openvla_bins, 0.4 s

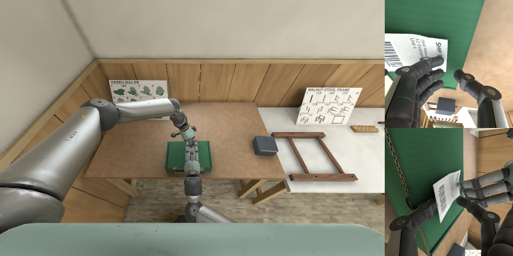R -5 169 767, -4 -32 95, 0 -95 -32, 29, tips 0 -26 144, 23 102 129, 0 20 147, -23 102 130. L 10 87 840, 36 62 70, -3 -74 67, 15, tips 0 17 145, 23 -17 147, 0 -16 146, -23 -15 146. Base. Head 0 52. Camera 1603, 0 -62 -78

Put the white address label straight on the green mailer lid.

128 135 117 128 128 128 58 128 129 128 128 128 128 128 128 128 128 128 128 129 128 127 128 128 128 32 128 128 128 128 129 128 128 128 128 128 128 128 128 128 128 128 128
